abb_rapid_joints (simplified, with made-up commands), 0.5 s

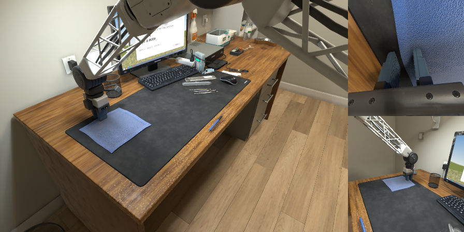R joints -42 43 17 69 0 52 88, 809 716 19, 0 0 -100, -72 -69 0, 25. Camera 49 498 542, 80 -11 -59, -13 -99 0
MoveAbsJ [-42.1,42.6,16.6,68.8,0.4,52.0,88.1], v10, fine, tool0;
g_MoveTo 25.2;

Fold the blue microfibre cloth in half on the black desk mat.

MoveAbsJ [-42.1,41.8,17.1,69.9,0.4,51.3,88.1], v20, fine, tool0;
g_MoveTo 2.3;
